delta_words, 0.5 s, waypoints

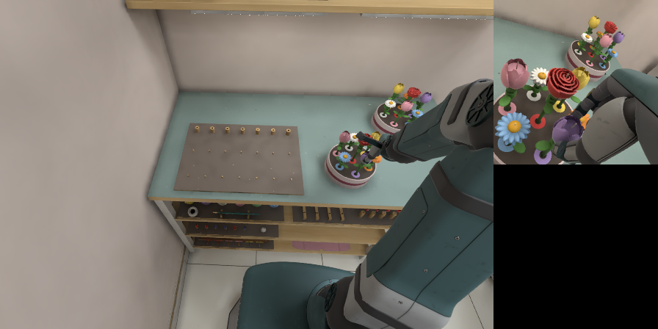R 392 623 464, -15 98 14, 68 0 73, 18, tips 15 23 125, 15 69 125, 6 44 71. Camera 790, 0 82 57, 100 0 0

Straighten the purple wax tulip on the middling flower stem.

R right 0 tipaway 0 open 3t500497500i500504500m500500500
